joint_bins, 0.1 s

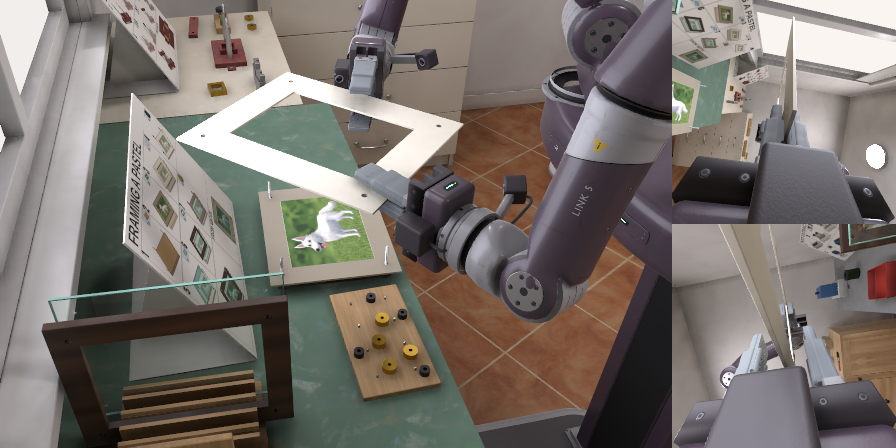R joints 23 36 15 115 -93 -91 103, 449 -109 380, 34 94 1, 1 1 -100, 44. L joints 12 18 42 104 -72 -85 104, 481 64 379, 51 -86 0, 0 0 100, 7. Torso joints 809. Base. Camera 650 644 792, -17 -77 -62, -98 21 1

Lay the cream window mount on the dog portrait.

128 128 128 128 128 128 128 11 128 128 128 128 128 128 128 1 128 128 128 128
